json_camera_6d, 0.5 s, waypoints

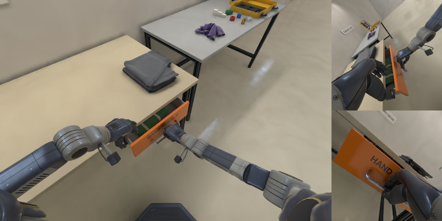R 4 137 841, -34 25 91, -61 -79 -1, 0, tips 15 40 123, 20 51 124, 4 49 123, -12 53 120, -28 55 109. L -144 112 603, 8 52 85, -56 73 -39, 49, tips 15 -15 124, 21 -79 126, 4 -78 125, -12 -79 122, -28 -81 109. Base. Head 0 52. Camera 1437, 0 -61 -79
{"right": {"position": [0.004, 0.137, 0.841], "rotation": [-0.716, 0.556, -0.422, -0.610, -0.792, -0.009], "gripper": 0.000, "thumb": [0.015, 0.040, 0.123], "index": [0.020, 0.051, 0.124], "middle": [0.004, 0.049, 0.123], "ring": [-0.012, 0.053, 0.120], "little": [-0.028, 0.055, 0.109]}, "left": {"position": [-0.144, 0.112, 0.603], "rotation": [0.827, 0.442, -0.346, -0.556, 0.733, -0.393], "gripper": 0.049, "thumb": [0.015, -0.015, 0.124], "index": [0.021, -0.079, 0.126], "middle": [0.004, -0.078, 0.125], "ring": [-0.012, -0.079, 0.122], "little": [-0.028, -0.081, 0.109]}, "base": [0.000, 0.000, 0.000], "head": [0.002, 0.907]}

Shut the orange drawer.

{"right": {"position": [-0.030, 0.108, 0.861], "rotation": [-0.724, 0.546, -0.423, -0.599, -0.801, -0.008], "gripper": 0.000, "thumb": [0.016, 0.066, 0.111], "index": [0.020, 0.045, 0.122], "middle": [0.005, 0.047, 0.123], "ring": [-0.012, 0.048, 0.118], "little": [-0.026, 0.049, 0.107]}, "left": {"position": [-0.144, 0.112, 0.603], "rotation": [0.827, 0.442, -0.347, -0.556, 0.733, -0.392], "gripper": 0.049, "thumb": [0.015, -0.015, 0.124], "index": [0.021, -0.079, 0.126], "middle": [0.004, -0.078, 0.125], "ring": [-0.012, -0.079, 0.122], "little": [-0.027, -0.081, 0.110]}, "base": [0.000, 0.000, 0.000], "head": [0.000, 0.907]}
